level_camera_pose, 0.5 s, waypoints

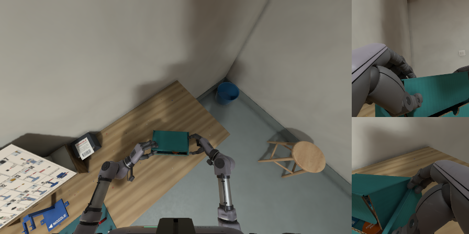R 92 775 115, -75 66 2, -3 -8 100, 77, tips 15 1 125, 25 92 125, 5 93 125, -11 40 66, -27 38 60. L -117 729 87, 84 46 29, -17 73 -66, 26, tips 18 -30 123, 22 -69 125, 5 -72 125, -11 -41 63, -27 -38 57. Base. Head 0 69. Camera 851, 0 93 36, 100 0 0
R523694279425566502497492600077t500500500i500500500m500500500r500500500l500500500 L471682272584546529483573434026t500500500i500500500m500500500r500500500l500500500 B500500500 E500500

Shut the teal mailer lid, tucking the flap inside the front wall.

R523695278426567501496495600073t499501499i499494501 L471685271584545531482576438024t498500500i500502500m500501500
